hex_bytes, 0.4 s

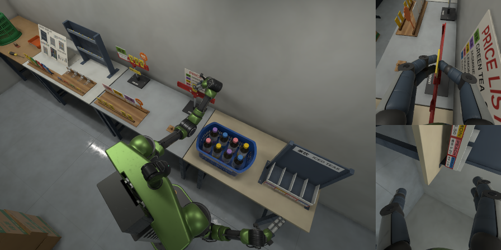R 518 1334 88, 83 39 40, 16 -85 50, 126, tips 0 -75 146, 12 74 147, -12 74 147. L 50 1138 1035, -69 65 31, 47 7 88, 0, tips 0 6 145, 12 -9 146, -12 -8 146. Base. Camera 1442, -1 86 52, 100 1 0

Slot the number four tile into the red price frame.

8008008008008008000008008008008008008008008008007A0807858800800800FFF800800800800800800800800800800800800
